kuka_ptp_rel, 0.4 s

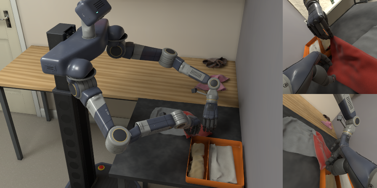R joints 32 64 -87 76 93 -44 -45, 544 -3 82, 11 18 -98, 27 94 21, 0, tips 14 38 124, 21 49 125, 4 49 125, -12 47 122, -28 49 109. L joints 19 73 -93 31 124 -68 -88, 616 117 38, 0 -2 -100, -4 100 -2, 32, tips 15 -24 124, 21 -70 125, 4 -70 126, -13 -70 122, -27 -72 109. Torso joints 569. Base. Camera 689 -1295 1129, -25 81 -54, 96 29 -1

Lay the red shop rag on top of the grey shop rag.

L: PTP_REL {A1 -1.26, A2 -1.03, A3 0.30, A4 -2.22, A5 -0.39, A6 0.00, A7 -1.08}
